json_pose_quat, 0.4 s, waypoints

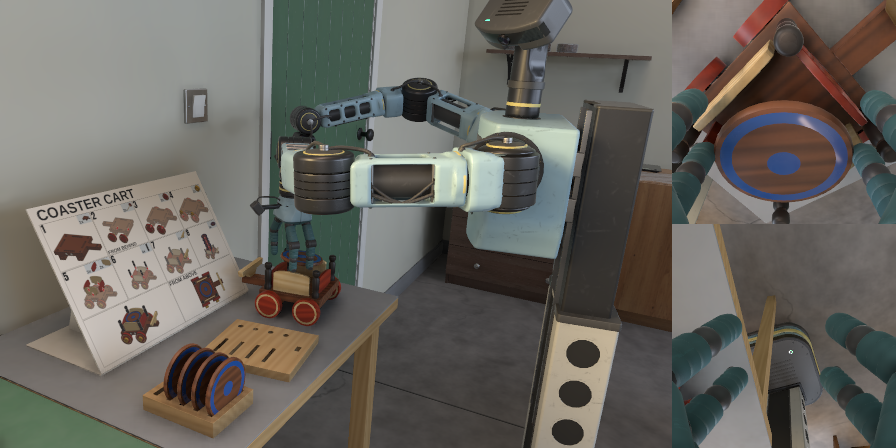R 561 -224 158, 1 -1 -100, -30 -95 0, 47, tips 19 -32 131, 19 32 131, -19 31 131, -19 -31 131. L 480 60 123, 0 0 -100, 69 -72 0, 87, tips 19 51 131, 19 -51 131, -19 -52 131, -19 52 131. Base. Camera 91 1117 533, 26 -92 -28, -96 -28 5
{"right": {"position": [0.561, -0.224, 0.158], "rotation": [0.002, 0.988, -0.151, 0.005], "gripper": 0.047, "thumb": [0.019, -0.032, 0.131], "index": [0.019, 0.032, 0.131], "middle": [-0.019, 0.031, 0.131], "ring": [-0.019, -0.031, 0.131]}, "left": {"position": [0.480, 0.060, 0.123], "rotation": [0.001, 0.928, 0.373, 0.000], "gripper": 0.087, "thumb": [0.019, 0.051, 0.131], "index": [0.019, -0.051, 0.131], "middle": [-0.019, -0.052, 0.131], "ring": [-0.019, 0.052, 0.131]}, "base": [0.000, 0.000, 0.000]}

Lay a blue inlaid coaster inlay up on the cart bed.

{"left": {"position": [0.480, 0.060, 0.084], "rotation": [0.001, 0.928, 0.372, 0.000], "index": [0.019, -0.052, 0.131], "middle": [-0.019, -0.047, 0.131], "ring": [-0.019, 0.046, 0.131]}}
